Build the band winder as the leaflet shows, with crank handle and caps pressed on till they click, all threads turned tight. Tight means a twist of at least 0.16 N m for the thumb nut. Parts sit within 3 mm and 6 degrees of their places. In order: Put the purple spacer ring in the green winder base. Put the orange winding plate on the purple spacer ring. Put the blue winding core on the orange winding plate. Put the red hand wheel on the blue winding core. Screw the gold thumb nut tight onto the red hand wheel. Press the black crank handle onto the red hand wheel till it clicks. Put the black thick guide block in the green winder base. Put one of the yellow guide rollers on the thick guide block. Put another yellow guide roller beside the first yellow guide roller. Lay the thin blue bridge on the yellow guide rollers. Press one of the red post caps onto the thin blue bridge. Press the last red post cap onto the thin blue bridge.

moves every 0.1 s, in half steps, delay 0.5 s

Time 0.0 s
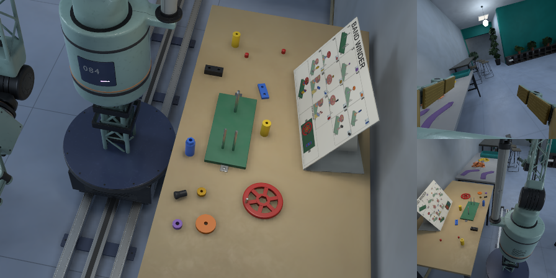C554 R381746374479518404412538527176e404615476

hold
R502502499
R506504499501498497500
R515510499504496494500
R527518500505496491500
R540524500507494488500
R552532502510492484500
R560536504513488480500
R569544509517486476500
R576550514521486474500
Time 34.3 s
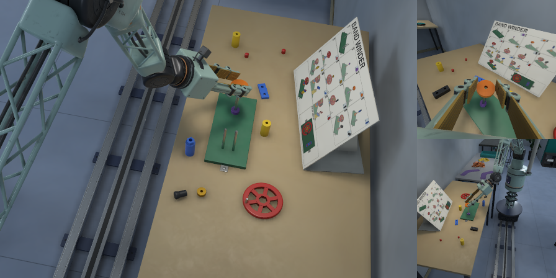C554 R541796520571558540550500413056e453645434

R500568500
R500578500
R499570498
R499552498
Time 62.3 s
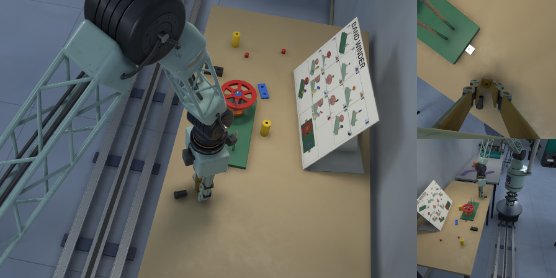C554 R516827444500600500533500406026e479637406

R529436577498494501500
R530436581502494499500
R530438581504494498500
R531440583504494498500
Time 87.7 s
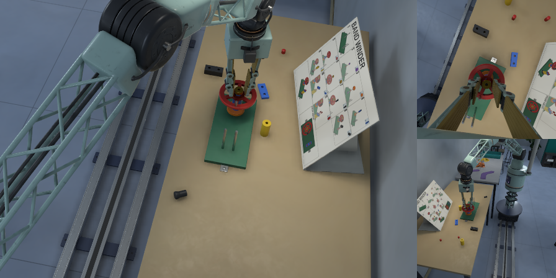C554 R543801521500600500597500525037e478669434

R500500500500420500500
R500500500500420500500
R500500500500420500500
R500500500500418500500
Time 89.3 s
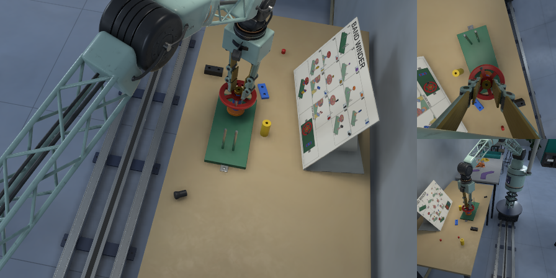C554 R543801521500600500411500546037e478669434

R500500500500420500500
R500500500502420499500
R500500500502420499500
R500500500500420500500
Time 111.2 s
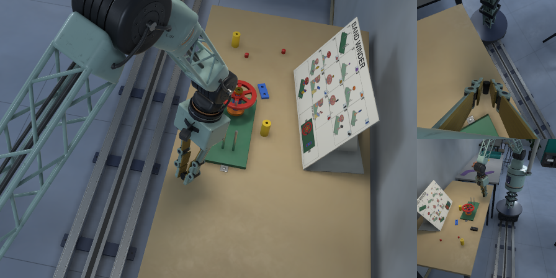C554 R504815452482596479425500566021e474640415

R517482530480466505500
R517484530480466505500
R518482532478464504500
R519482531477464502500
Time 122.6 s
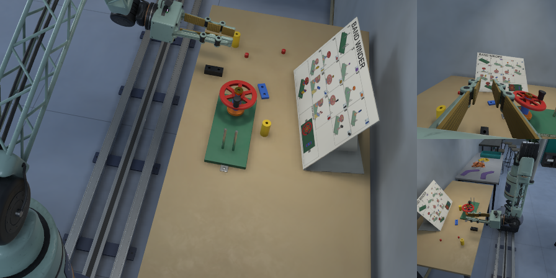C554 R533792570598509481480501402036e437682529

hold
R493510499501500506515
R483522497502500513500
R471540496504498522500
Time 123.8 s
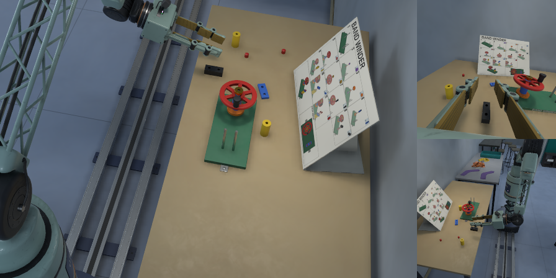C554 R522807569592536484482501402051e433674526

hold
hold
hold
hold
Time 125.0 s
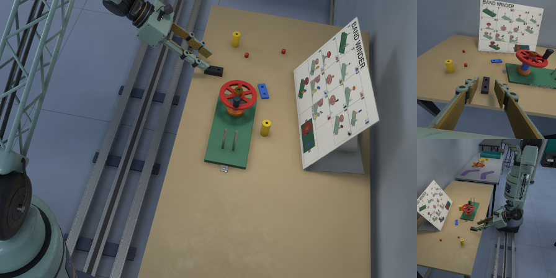C554 R517819568580558485483499402051e435668523

hold
hold
hold
hold
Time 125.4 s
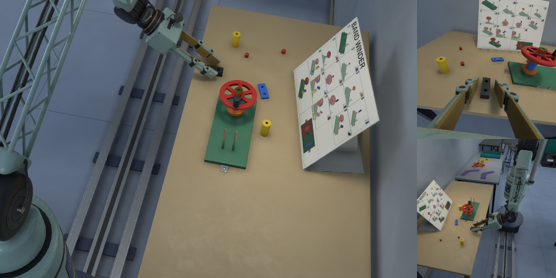C554 R523826567580558485482499402051e441674524

R500498500500500500460
R500500500500500500460
R500500500500500500460
R500500500500500500463
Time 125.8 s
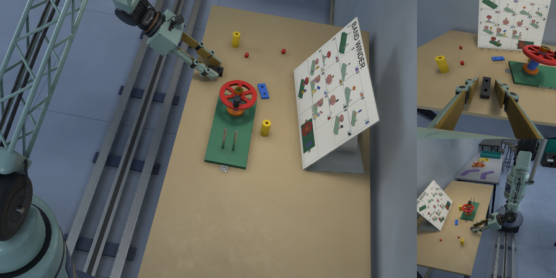C554 R524827567580558485482499402051e441674524

hold
hold
hold
hold
R500486500
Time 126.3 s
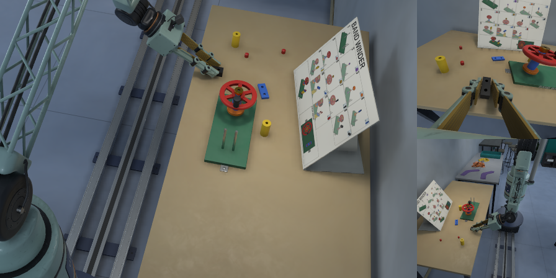C554 R524827567580558485482499402025e441674524

R500470500
R500452496
R501442488
R504434462
R507436437
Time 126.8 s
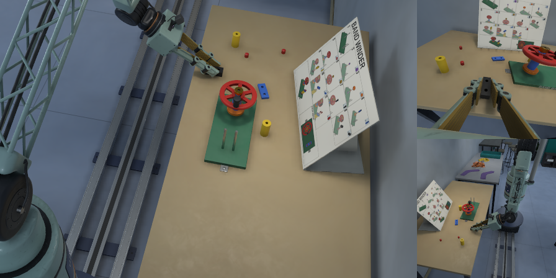C554 R524826567580558485482500402024e441673524

R512438419
R511440412
R510440411
R512440410
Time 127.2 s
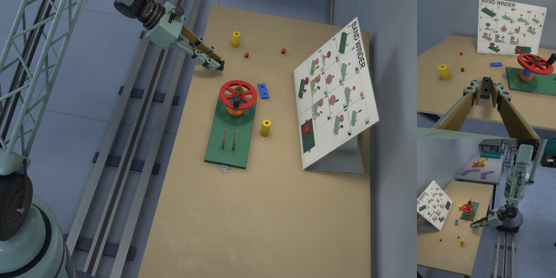C554 R524814563580558486483500401024e441662519

R513444407
R513450407
R511458404
R513468398
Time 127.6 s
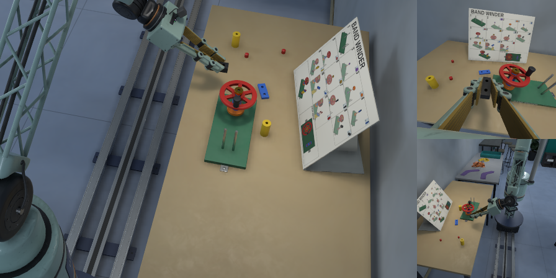C554 R526801545580559488484501401024e443645507

R514478396
R515490393
R515500393
R513510394
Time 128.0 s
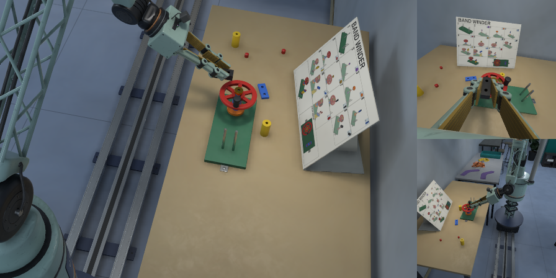C554 R528790525580559487484501401024e445631495

R512524401
R511536412
R509538440
R505532464
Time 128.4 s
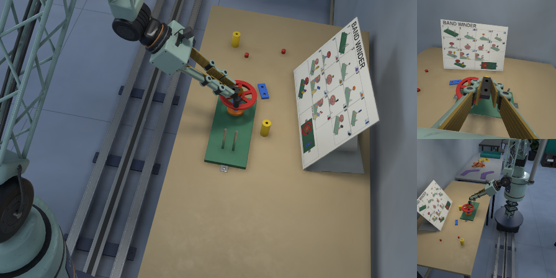C554 R531787503580559487484501401024e451624485

R501518484
hold
hold
hold
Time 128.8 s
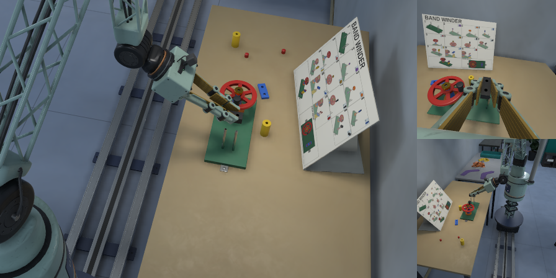C554 R534794485580558487483500401024e459627484

hold
hold
hold
R499508503
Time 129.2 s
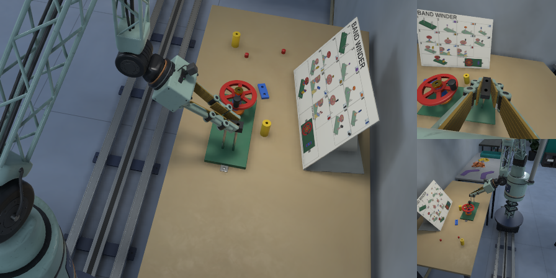C554 R534796483580558485482499402024e461629485

R499516503500502500500
R501520502
R500522500
R499536498
R500554500
R500568500
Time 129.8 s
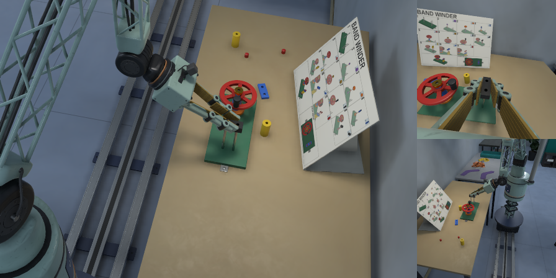C554 R534797483580558485482500402024e461630487

R500572500
R500570500
R500564500501498502500
R498544501
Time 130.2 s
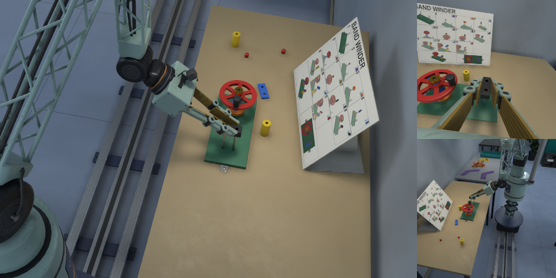C554 R534805483580558485481500402024e464638492

R500524500
R500510500
hold
hold
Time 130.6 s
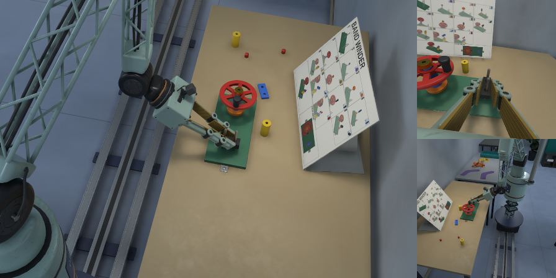C554 R534820483580558484482499402024e469653501

R499500498500500500513
hold
hold
hold
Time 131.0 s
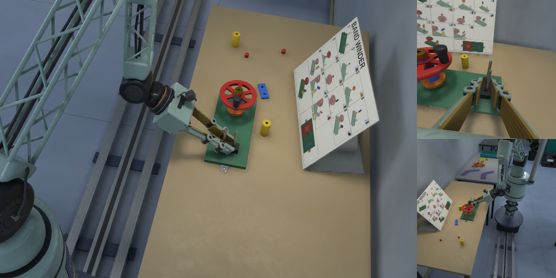C554 R534823483580558485482500402024e471656503

hold
hold
R500486500500500500516
R500472500
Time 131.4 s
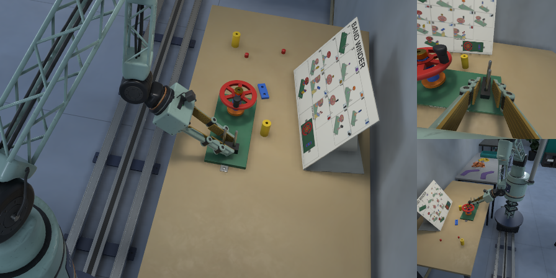C554 R534823483580558485482500402038e471656503

R498456501
R501450502501502502500
R504442503502504508500
R505440502503504514500
R513434509502506519500
R520428515504508522500
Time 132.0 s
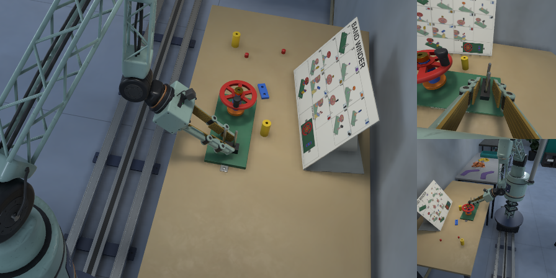C554 R534819483580558485482500402049e469651500

R537434526505510524500
R553446536508510525500
R566480548509510527500
R572514552509508529500
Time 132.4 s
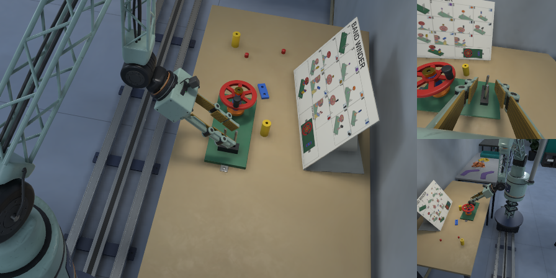C554 R534807483576564484480500402054e466633486

R573538554511508528500
R571546550512508525500
R557540539511506519500
R540530527508502512500
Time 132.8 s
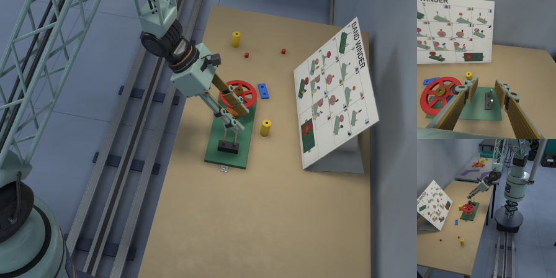C554 R543795490562576482473499404054e468620470

R520516513506500504500
R506506504504498500500
hold
hold
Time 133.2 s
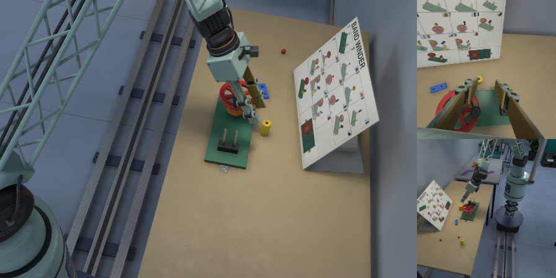C554 R558802501543588483466498406054e481628469

hold
hold
hold
R498500496
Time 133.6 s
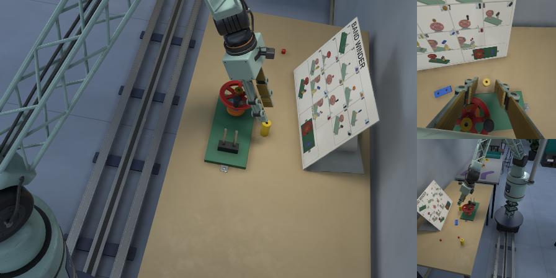C554 R562805504539591485465500406054e484629469

R500502496
hold
hold
hold
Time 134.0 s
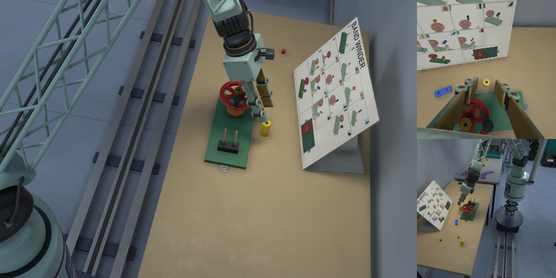C554 R562805504540591486465500406054e484629469

hold
R502510499
R504522498
R510540497
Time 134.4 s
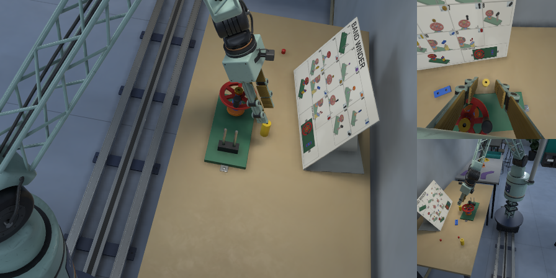C554 R562805503540591485465500406054e484629469

R513552496500502500500
R513556496
R512550497500500500500
R510534497
R508522498
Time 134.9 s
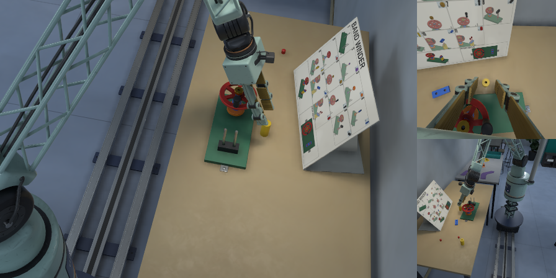C554 R562808503540591485465500406054e485631469

hold
R500502500
hold
hold
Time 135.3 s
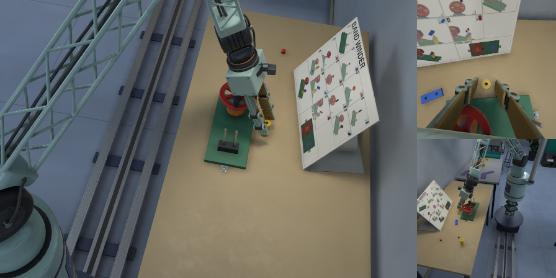C554 R565819502539591484465499407054e491639473

hold
hold
hold
hold
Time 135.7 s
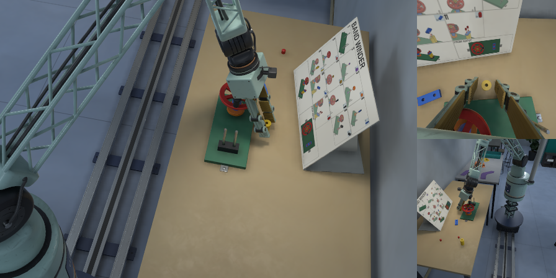C554 R566821502539591485465500406054e493641474

R501500502
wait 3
R500500500500500500460
R500500500500500500460
R500500500500500500460
R500500500500500500460
R500500500500500500468
hold
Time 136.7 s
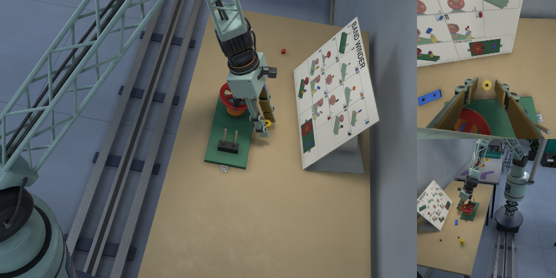C554 R566821502539591485465500406054e493641474

hold
hold
hold
hold
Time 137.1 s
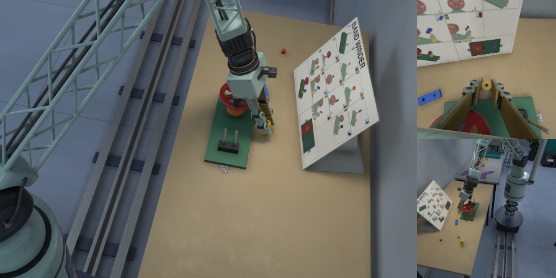C554 R566821502539591485465500406026e493641474

R496484502
R492466502
R485448501500498500500
R480438496500496500500
R467424483499492503500
R457416467499488503500
R447416455499488503500
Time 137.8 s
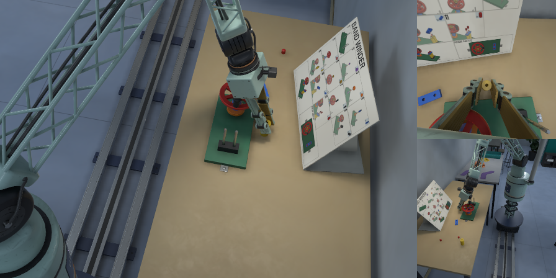C554 R565819502540591485465500406026e491639473

R442424448499488503500
R433446439496490502500
R429472437496490502500
R442492448496492502500
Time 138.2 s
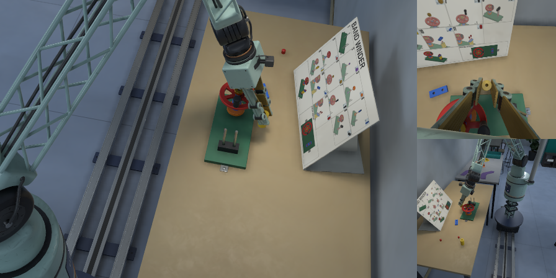C554 R560805500541591487470500405026e482625465

R460500464497496504500
R480504481
hold
hold
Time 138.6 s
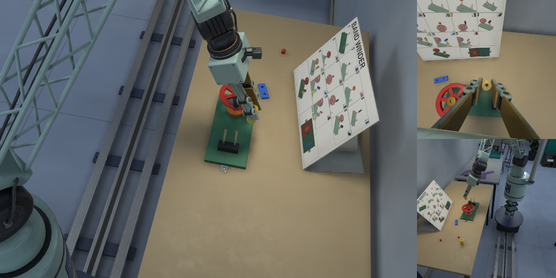C554 R547791489542590492479501402026e471610453

hold
hold
hold
hold
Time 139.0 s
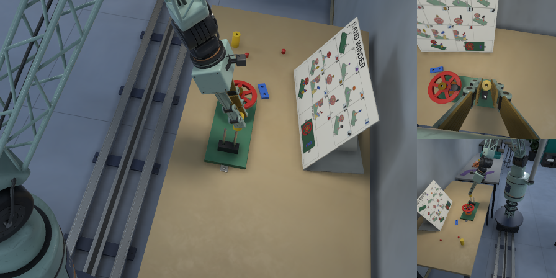C554 R539790482541591493482500402026e468607450

R499510498
R501518497501500497500
R502524499
R500526500
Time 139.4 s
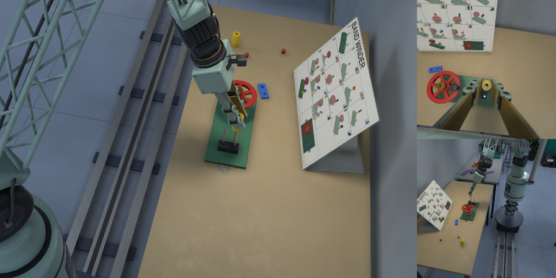C554 R540790482541591492482500402026e469608451

R500542500
R500560500
R501570502
R500568500
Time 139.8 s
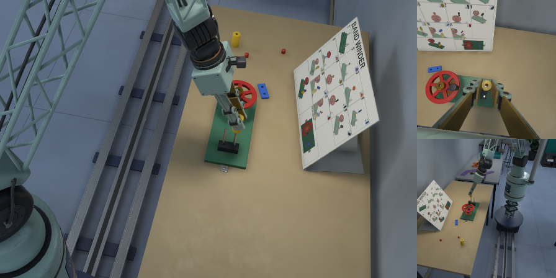C554 R540793482542591492482500402026e470610452

R500550500
R500528500
R500510500499500503500
hold
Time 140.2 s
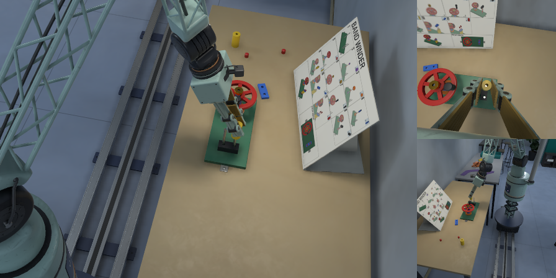C554 R540803482542590492482500402026e477617459

R500502500
hold
R500502500500500500514
hold
